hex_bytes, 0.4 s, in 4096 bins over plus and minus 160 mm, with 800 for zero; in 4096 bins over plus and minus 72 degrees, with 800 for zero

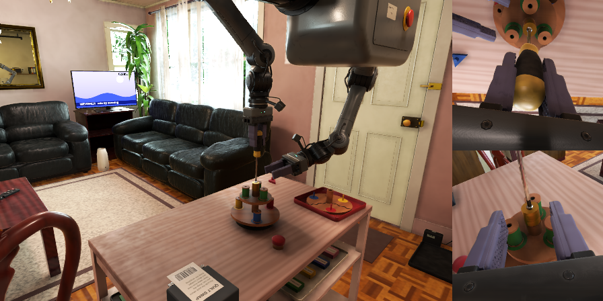R 169 343 955, -91 26 -31, -32 0 95, 47. L 110 228 938, 1 100 0, -82 1 -57, 27. Base. Camera 1330, 0 27 96, 100 -1 0

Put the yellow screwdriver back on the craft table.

9267FF7B17FF8527FC7FA7FF7FD7B38018037DBCF4800800800
